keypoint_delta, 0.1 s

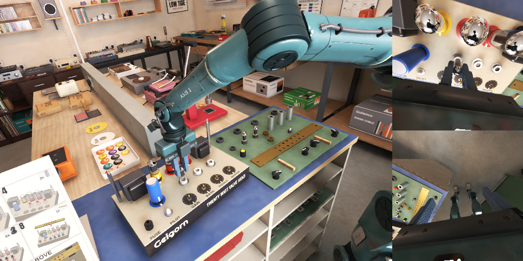R 720 218 822, 0 100 0, 98 0 -21, 110. L -95 434 496, 0 100 0, 77 0 64, 20. Base. Camera 542, -6 52 85, 99 12 0

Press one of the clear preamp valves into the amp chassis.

R500500500 L501506498491500497506501510 B500500500
